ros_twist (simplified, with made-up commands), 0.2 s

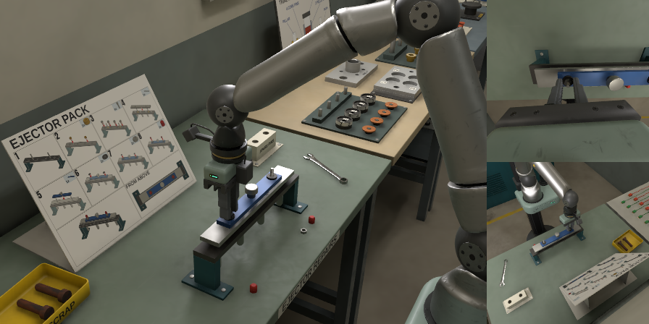R 515 46 139, 0 0 -100, 7 -100 0, 20. Camera 11 841 795, 44 -74 -50, -86 -52 1

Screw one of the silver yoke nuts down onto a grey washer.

twist: {linear: {x: 0.001, y: 0.001, z: 0.001}, angular: {x: 0.00, y: 0.00, z: 1.95}}
gripper: {position: 0.020}
